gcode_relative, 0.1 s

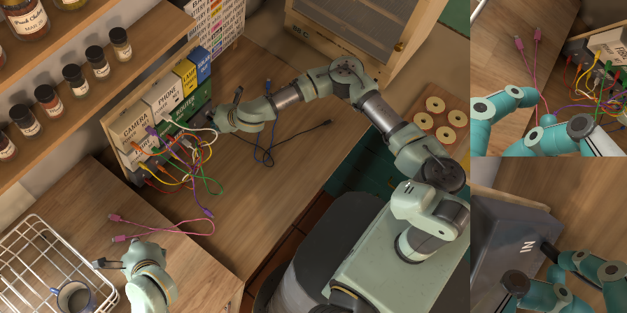R 673 -134 64, 64 -3 -77, -77 3 -64, 22, tips 0 28 101, 10 13 147, -6 12 146. L 483 337 298, 58 -26 -77, 70 -32 64, 28, tips 0 -29 102, 16 -9 146, -16 -10 147. Base. Camera 148 435 1333, 27 -36 -89, -77 -64 2

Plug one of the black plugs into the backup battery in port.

T1 G91 G1 X-4.7 Y-0.2 Z-2.1 A0.0 B0.0 C0.0 S6.5
T2 G91 G1 X0.4 Y0.0 Z-0.2 A0.0 B0.0 C0.0 S28.2
M100 (base) 0.3 0.0 0.0
